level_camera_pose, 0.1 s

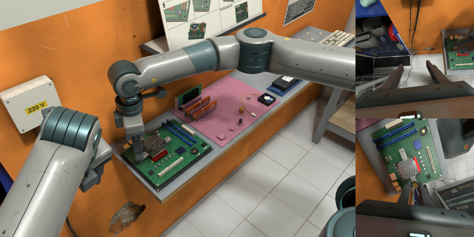R -130 624 557, 0 100 1, 23 0 -97, 25. L -230 524 356, -27 93 26, 68 -1 74, 79. Base. Camera 1533, -2 66 75, 100 2 0
R467656389500600501523500403025 L443631339473593526568499574079 B500500500

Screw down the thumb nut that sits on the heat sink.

R468656389501600501513500401025
